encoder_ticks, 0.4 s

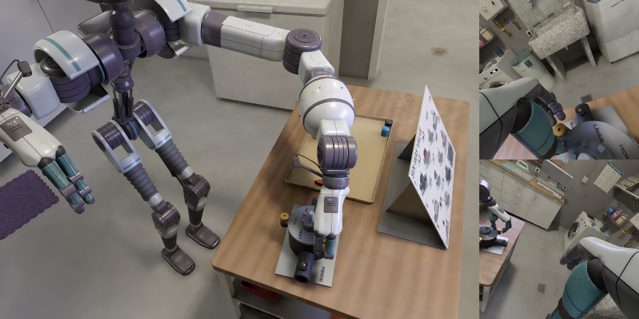R joints 103 94 -42 126 -88 88 -146, 496 -455 1293, 0 0 -100, 100 0 0, 119, tips 21 -14 152, 30 130 154, 6 130 155. L joints 104 23 -87 73 88 -50 -12, 859 -64 922, -1 0 -100, -51 86 1, 31, tips 21 -32 153, 33 -83 155, 9 -83 154. Torso joints 463. Base. Camera 1124 -569 1795, -52 49 -69, 76 64 -12
3223,3119,1570,3486,1049,3045,382,119,21,-14,152,30,130,154,6,130,155,3232,2304,1055,2877,3052,1480,1916,31,21,-32,153,33,-83,155,9,-83,154,463,0,0,2048

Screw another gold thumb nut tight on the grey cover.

3220,3120,1566,3486,1047,3042,382,119,21,-14,152,30,130,154,6,130,155,3276,2312,965,2977,2764,1473,2491,30,21,-33,153,33,-83,155,9,-83,154,465,0,0,2048
